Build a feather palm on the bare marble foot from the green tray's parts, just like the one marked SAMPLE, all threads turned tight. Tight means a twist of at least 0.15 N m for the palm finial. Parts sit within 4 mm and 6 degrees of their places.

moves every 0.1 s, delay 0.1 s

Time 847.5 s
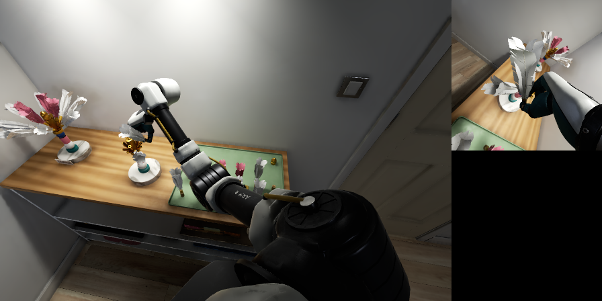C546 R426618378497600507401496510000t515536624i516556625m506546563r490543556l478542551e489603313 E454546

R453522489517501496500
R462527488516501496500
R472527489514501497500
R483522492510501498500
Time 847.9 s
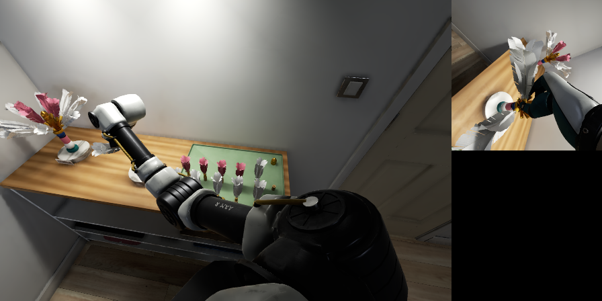C546 R406628374503595531401500511000t515536624i516556625m506546563r490543556l478542551e478602301 E454546

R492514496506500499500
R498506498
hold
hold
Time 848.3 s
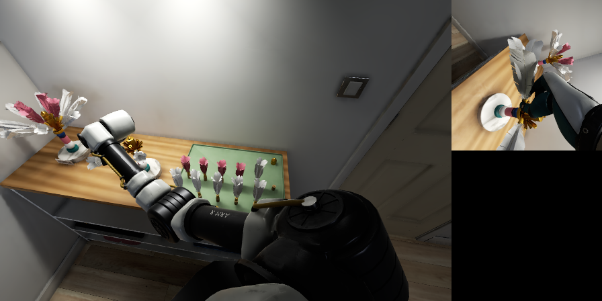C546 R404631374504593536401500511000t515536624i516556625m506546563r490543556l478542551e477603298 E454546

hold
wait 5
R501499499
hold
R501499499
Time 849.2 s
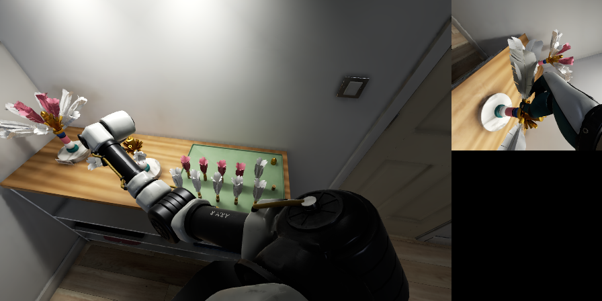C546 R404632374504593536401500511000t515536624i516556625m506546563r490543556l478542551e477603298 E454546

hold
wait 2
R500499499500501500500
R500500499500502500500
R500501500500503500500
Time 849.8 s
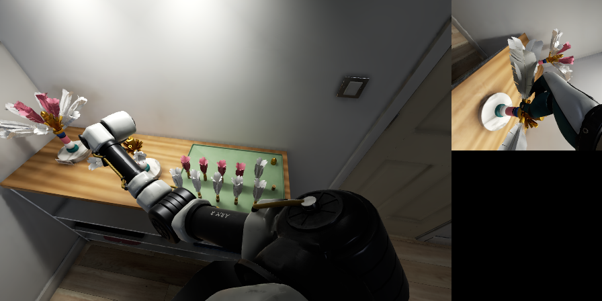C546 R404632374505593535401500512000t515536624i516556625m506546563r490543556l478542551e477603298 E454546

R500501501
R499500501
R500500501
R501500501t501511497
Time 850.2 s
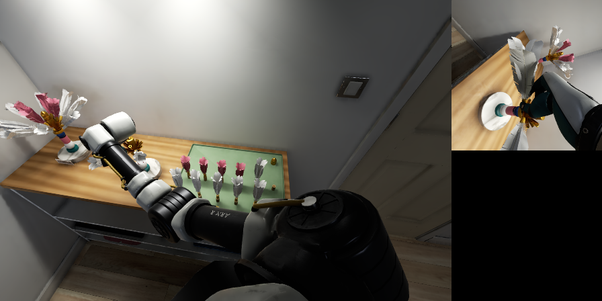C546 R404633375505593535401500514000t515536624i516556625m506546563r490543556l478542551e477603299 E454546

R501501501
R501501502
R501501503
R501501503
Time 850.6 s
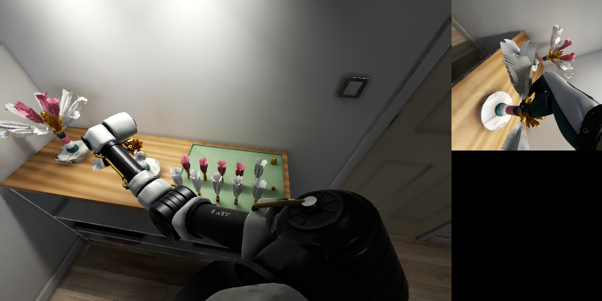C546 R404634377505593535401500514000t515535625i516555625m506546563r490543556l478542551e477603300 E454546

R500501503
R500501503
R501501503
R501501503
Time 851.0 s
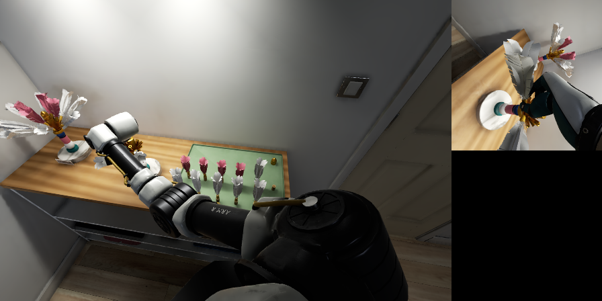C546 R405636378505593535401500514000t515535625i516555625m506546563r490543556l478542551e477602301 E454546

R501501502
R500500502
R500500501
hold
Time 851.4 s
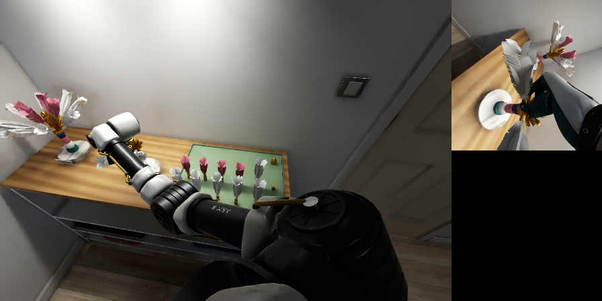C546 R405636380505593535401500514000t515535625i516555625m506546563r490543556l478542551e477601302 E454546

hold
hold
R502499499500498500500
R503499498500495500500
